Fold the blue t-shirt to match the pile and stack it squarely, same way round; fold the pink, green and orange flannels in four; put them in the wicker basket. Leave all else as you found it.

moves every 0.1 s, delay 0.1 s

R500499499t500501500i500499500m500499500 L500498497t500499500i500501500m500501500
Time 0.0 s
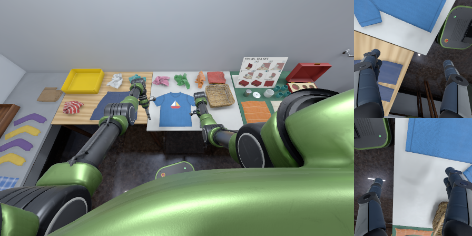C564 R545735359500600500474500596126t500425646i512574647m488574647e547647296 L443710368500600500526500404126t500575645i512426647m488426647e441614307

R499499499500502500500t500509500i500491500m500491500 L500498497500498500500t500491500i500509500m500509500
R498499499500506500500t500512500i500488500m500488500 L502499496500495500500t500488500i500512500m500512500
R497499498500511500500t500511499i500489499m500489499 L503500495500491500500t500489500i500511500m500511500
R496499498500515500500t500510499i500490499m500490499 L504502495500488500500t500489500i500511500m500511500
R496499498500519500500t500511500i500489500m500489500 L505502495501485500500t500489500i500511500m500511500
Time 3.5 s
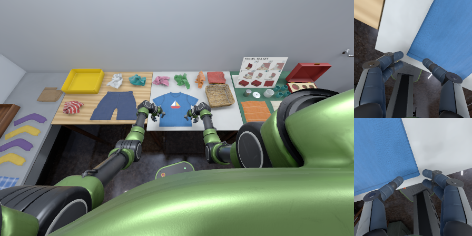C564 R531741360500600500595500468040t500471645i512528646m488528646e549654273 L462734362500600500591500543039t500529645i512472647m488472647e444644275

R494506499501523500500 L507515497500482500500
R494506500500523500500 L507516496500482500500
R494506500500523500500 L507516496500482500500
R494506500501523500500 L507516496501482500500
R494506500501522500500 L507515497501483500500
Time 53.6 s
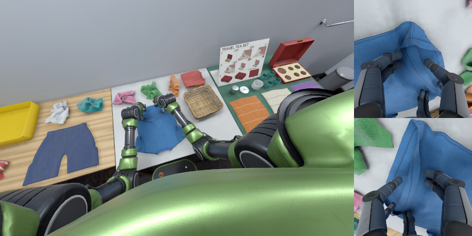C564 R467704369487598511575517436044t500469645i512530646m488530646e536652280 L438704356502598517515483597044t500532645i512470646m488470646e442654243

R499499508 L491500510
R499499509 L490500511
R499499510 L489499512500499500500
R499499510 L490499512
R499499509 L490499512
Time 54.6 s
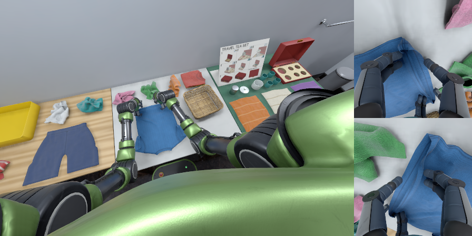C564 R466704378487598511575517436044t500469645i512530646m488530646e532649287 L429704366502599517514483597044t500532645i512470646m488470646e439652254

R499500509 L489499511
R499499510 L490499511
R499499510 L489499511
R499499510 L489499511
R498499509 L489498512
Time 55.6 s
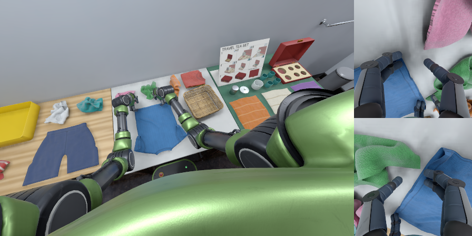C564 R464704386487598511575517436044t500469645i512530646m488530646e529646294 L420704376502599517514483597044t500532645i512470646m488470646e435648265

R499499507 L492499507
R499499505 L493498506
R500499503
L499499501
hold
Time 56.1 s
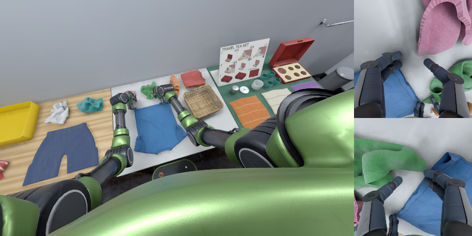C564 R464704389487598512575517436044t500469645i512530646m488530646e528644296 L417704379502599517514483597044t500532645i512470646m488470646e434647268

hold
R500491498499498499500t500504500i500496500m500496500 L500491497499503500500t500496500i500504500m500504500
R500482497497496497500t500512500i500489500m500488500 L499482494497506501500t500489500i500511500m500510500
R499475496496494496500t500512500i500489500 L499474489495511501500t500493498i500505499m500505499
R499473495496491495500t500503500i500498500m500498500 L499472482493514502500t500499500i500501500m500502500
R497476493497489495500t500511496i500491498m500491498 L499473473494517502500t500498500i500501500m500501500
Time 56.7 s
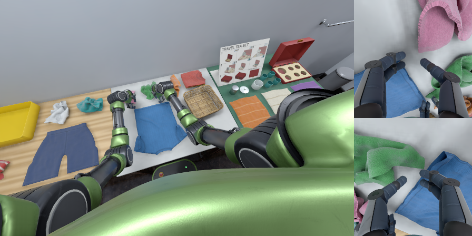C564 R464698388490599507579512440024t500480645i512521646m488521647e527643298 L417698376503599512524488596031t500524644i512476646m488477646e433646268

R495479492498487495500t500502500i500499500m500498500 L500476464495519502500t500487497i500510498m500510498
R493484490498487496500t500511496i500491497m500491497 L502480456496521502500t500499501i500502501m500502501
R491486490498487497500t500498502i500499501m500500501 L504483449496522502500t500498500i500502500m500503500
R489488490498486497500t500504499i500496499m500496499 L506485444496522502500t500489496i500509497m500509497
R487490490498486497500t500495503i500502502m500502502 L508487441496522502500t500501501i500500501m500499501
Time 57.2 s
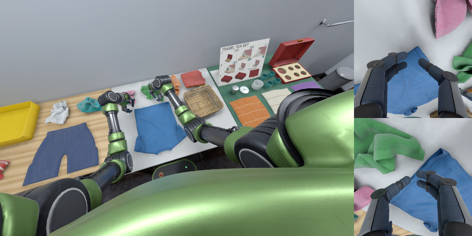C564 R461691384495600503590506456012t500486644i512515645m488515646e524641301 L417689358502600506552494585016t500516643i512482645m488483645e434650259

R485492489498486496500t500496501m500502501 L509490440496522502500m500497501
R484494489498486497500 L511493440496522501500
R483497487499486497500 L513496441496521501500
R480497487499485498500 L514498442497520501500i500499500
R475499484500484499500 L516501443498520501500t500501500
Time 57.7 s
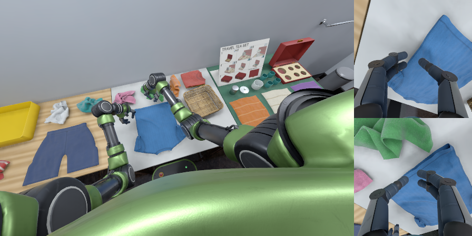C564 R454689380500600500597500476018t500482645i512517647m488517647e520638304 L421686333500600501576499566023t500520645i512480647m488480646e439654243

R470500483500482500500 L518503443499519500500
R464501481500482500500 L519506444499519500500
R461502480500482500500 L519507446499518500500
R458502480500482500500 L518509449499518500500
R458505481500481500500 L517511454499516500500
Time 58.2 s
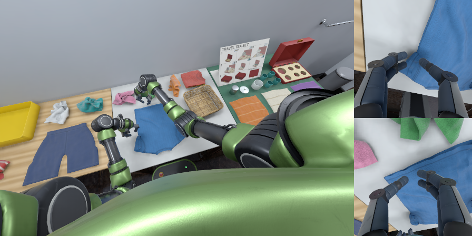C564 R438690372500600500600500501018t500482645i512517647m488517647e511633306 L429689310499600501591500543024t500521645i512480647m488480646e446655226

R459510483500482500500 L515514460499514499500
R461516485500483501500 L514516467499511499500
R468519488500486501500 L511516474500508500500
R475517491500490501500 L509514481500505500500
R485511493500494500500 L506509489500503500500
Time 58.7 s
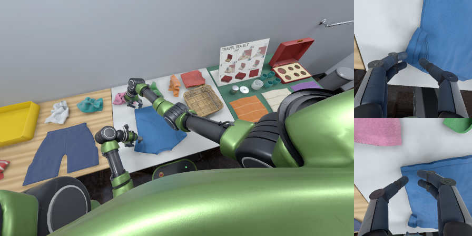C564 R423696367500600500597500524018t500482645i512517647m488517647e499621311 L434695297500600500596500528024t500521645i512480647m488480646e451653214

hold
hold
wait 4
R502499499
hold
hold
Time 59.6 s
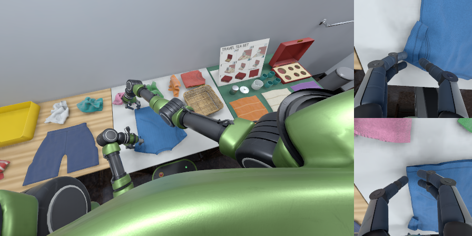C564 R421698366500600500596499526018t500482645i512517647m488517647e497618312 L434696296500600500596500527024t500521645i512480647m488480646e451653213

hold
R502499499 L501500499
R502503499e500503501 L501504499e500505501
R502509499e500509501 L501510499e500511501
R501514499e500513502 L501514499e499515501
R501512500e500512502 L501512499e499514501
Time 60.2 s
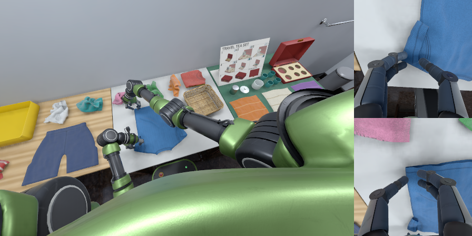C564 R421698366501600500596499526018t500482645i512517647m488517647e497618312 L434697296500600500596500527024t500521645i512480647m488480646e451653213

hold
hold
hold
hold
R502500498500502501500 L502501499500499500500
R502502498500505501500 L502502499500498500500
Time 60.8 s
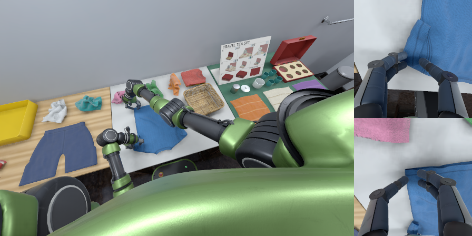C564 R421698366500600500597500526018t500482645i512517647m488517647e497618312 L434696296500600500596500527024t500521645i512480647m488480646e451653212

R502504498500509500500 L503504499500497500500
R502505499500512500500 L503506498500496500500
R502506499500514500500 L504507498500496500500
R503507498500514500500 L504507498500495501500
R503507498500512500500 L504506498500496501500
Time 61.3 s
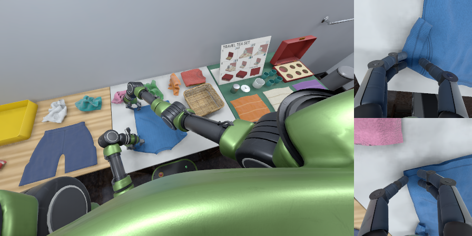C564 R422700366500600500600500510018t500482645i512517647m488517647e499622309 L435699295500600500595500532024t500521645i512480647m488480646e452653211

R502505499500510500500 L503505498500497500500
L502503498500498500500
L501501499
hold
hold
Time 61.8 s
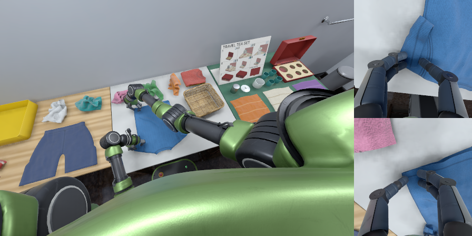C564 R422702366500600500600500501018t500482645i512516647m488517647e500624308 L436700295500600500594500535024t500521645i512480647m488480646e452652209

R503500499t500504500i500495500m500495500 Lt500495500i500506500m500504500
R504500499
R505500499t500504500i500495500m500495500 Lt500495500i500506500m500504500
R505500499t500504500i500495500m500495500 Lt500495500i500506500m500504500
R505500499t500504500i500495500m500495500 Lt500495500i500506500m500504500
R505500499t500504500i500495500m500495500 Lt500495500i500506500m500504500
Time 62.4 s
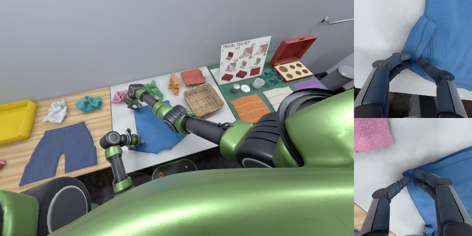C564 R423702366500600500600500501005t500488645i512509646m488510647e501625308 L436700295500600500594500535009t500513646i512489647m488486646e452652209

R505500499t500504500i500495500m500495500 Lt500495500i500506499m500504500
R504500499t500504500i500495500m500495500 L502500500t500495500i500506499m500504500
R503500499t500505500i500495500m500495500 Lt500495500i500506500m500504500
Rt500505500i500495500m500495500 Lt500495500m500505500
Rt500502500i500498500m500497500 Lt500494500i500505500m500505500
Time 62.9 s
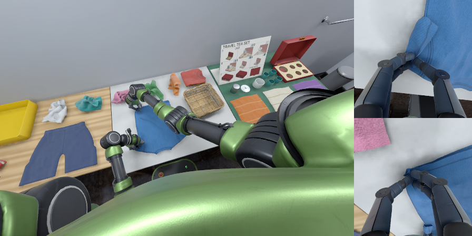C564 R424701366500600500600500501000t500491647i512505647m488504647e502626307 L436700295500600500594500535000t500508646i512495648m488492647e452652209

Rt500513494i500490496m500491496 Lt500494499m500505500
Rt500523487i500482491m500483491 Lt500497499m500506500
Rt500530481i500476486m500477487 Li500504498m500507499
Lt500490496i500508496m500506497
Rt500527483 Lt500479489i500516492m500513493
Rm500480488 Lt500470482i500523487m500521488
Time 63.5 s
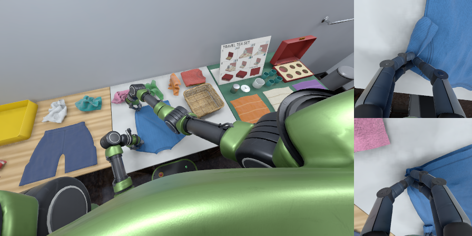C564 R424701366500600500600500501000t500494645i512503647m488501646e502626307 L436700295500600500594500535000t500506647i512496648m488494647e452652210

Lt500469480i500525486m500523487
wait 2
R501498500500500501500 L501496499
R502496500500500502500 L503492500500499500500
R503492500499500504500 L504487500500498500500
R504489500499500505500 L506484501
R505488500499500506500 L508482501501498500500
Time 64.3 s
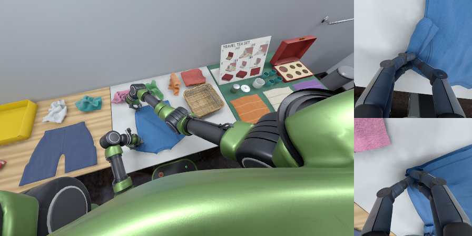C564 R425700366498600499600502501000t500494645i512503647m488501646e504629306 L437698295500600500593500536000t500505646i512497647m488494647e452652209

R506488501499500506500 L510482502501497500500
R507490501498500507500 L512482502
R507490501498499508500 L513483503500498500500
R508491501497499508500 L514483504500498500500
R508492502498499509500 L515484504
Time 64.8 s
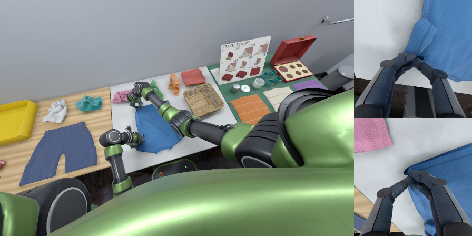C564 R427696366488599497599512501000t500495645i512503647m488501646e509633305 L441690296500600500592500539000t500505646i512497647m488494647e450652209

R509492502498499509500 L517485504500498500500
R510493502498499509500 L518486504500498500500
R511494502498498508500 L518487504500498500500
R510495502498499508500 L517488504
R509497502498499507500 L515491504500499500500
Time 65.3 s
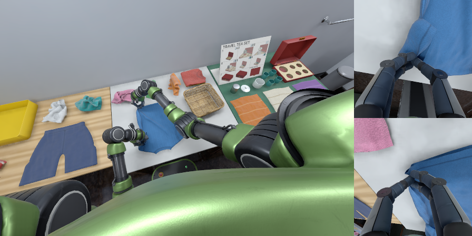C564 R430693367476597494597524503000t500495644i512503647m488501646e515636304 L448685298500600500591500542000t500505646i512497647m488495647e447653210

R507497501498499505500 L513493503500499500500
R505499500499499503500
hold
R501499499
hold
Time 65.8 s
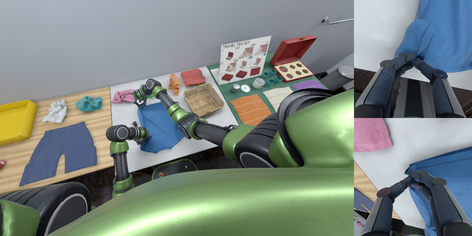C564 R432692368470595492595530503000t500495644i512504647m488500646e517637304 L451682299500600500590500543000t500505646i512497647m488495647e446653210

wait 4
R500500499
hold
hold
hold
R502499500500500502500 L505499500
R504499501499500504500 L508500501500499500500
R507500501499500506500 L514500503
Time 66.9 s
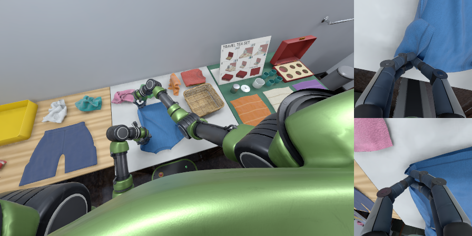C564 R432693368469595491595532503000t500495644i512504647m488500646e517637304 L452682299500600500590500543000t500505646i512497647m488495647e446653210

R509500502498499508500 L517501504
R510500502498499509500 L520502504500499500500
R510500503497499511500 L522503504
R510500502497499511500 L522505504501499500500
R511501502497499511500 L522505505501498500500
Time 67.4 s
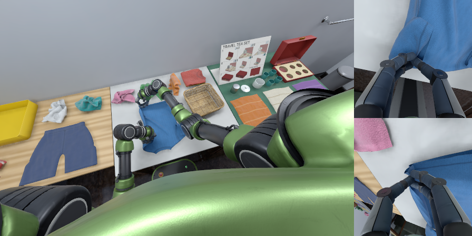C564 R435693369457589488590544503000t500495644i512503647m488500646e521639304 L460684301500600500590500544000t500505646i512497647m488495647e443653211

R510501502498499511500 L522506505
R510501502498499511500 L521506505
R509501502498499511500 L520507504500499499500
R508501502497499511500 L520508504
R507502502497499510500 L519509504500498500500
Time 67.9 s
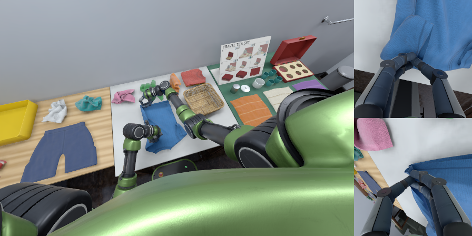C564 R439693370443581484582558503000t500495644i512503647m488501646e525639305 L469687304500600500589500546000t500505646i512497647m488495647e441654213

R507503502498499509500 L519510504
R507504501498499509500 L518512503500498500500
R507505501498499509500 L518514503
R507506501498500509500 L516515503
R506506501498500508500 L515514503501499500500
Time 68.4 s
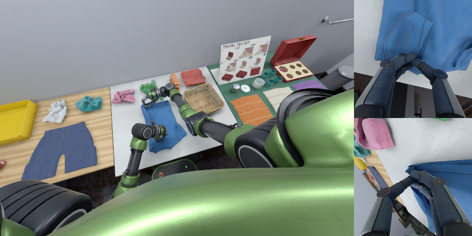C564 R441695371433572481573568502000t500495644i512503647m488501646e527638308 L476692305500600500588500548000t500505646i512497647m488495647e440654215

R505505501499500507500 L512512502
R504503501499500505500 L510509502500499500500
L506506501500499499500
R501500499
hold
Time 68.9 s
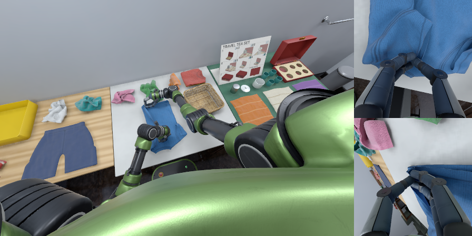C564 R443697372428567480568573500000t500495644i512503647m488501646e527636311 L480696306500600500587500549000t500505646i512497647m488495647e439654216

hold
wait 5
R501499499 L500501498
R502499499 L500503497
R504500500 L499504497
R504500500 L499504497
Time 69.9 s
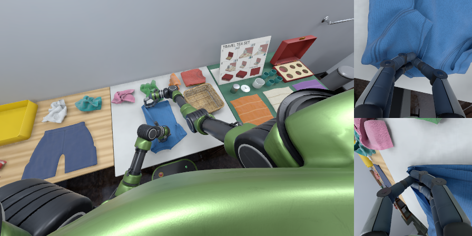C564 R443697371429567480568573500000t500495644i512503647m488501646e527637311 L480697306500600500587500549000t500505646i512497647m488495647e439654215

R504500500 L499504497
R503499499 L499504497
R503499499 L499503498
hold
hold
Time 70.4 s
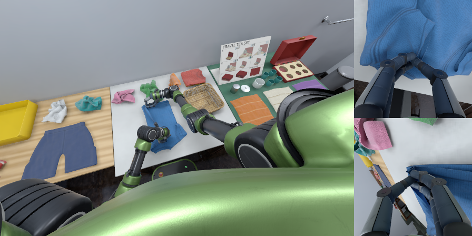C564 R444697372429567480568573500000t500495644i512503647m488501646e528637310 L479698305500600500587500549000t500505646i512497647m488495647e439654215

hold
R501500499501500499500t500525484i500477487m500481489 Lt500471481
R503501499501500497500t500516490i500486491m500489493 Lt500481488i500515491m500514492
R504503499502500494500t500499498i500503497m500506499 Lt500500496i500497497m500498497
R506504499502500492500t500486501i500514499m500515500 L501499499t500514499i500486499m500487500
R506503499503500490500t500483502i500517500m500518501 L501498499t500517500i500483500m500485500
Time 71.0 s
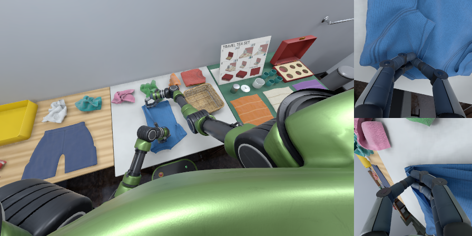C564 R445698372431570481571570501000t500494643i512506645m488504645e528638309 L479698305500600500587500549000t500506644i512495646m488493645e439654215

R506502499503500489500m500515502 L500497499t500516501i500484501m500487501
R504501499503500489500t500494501i500506501m500508501 L500496499t500506501i500493501m500494501
R503500499503500489500t500499500 L500496499m500499501
R502499500503500489500 L500495499i500501500
R501498500504500489500i500502501 L500494499t500499500
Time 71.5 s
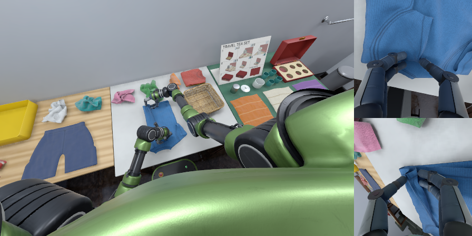C564 R447699372443581484581558504024t500479645i512519646m488520646e528640306 L479697305500600500587500549025t500522646i512479647m488480647e439654215

R501498500504500489500 L500492499
R501497499504500489500m500499500 L501491500
R501497499503500489500 L501490500
R500496499503500490500i500500499 L501490499
R500496499502500491500 L500491499
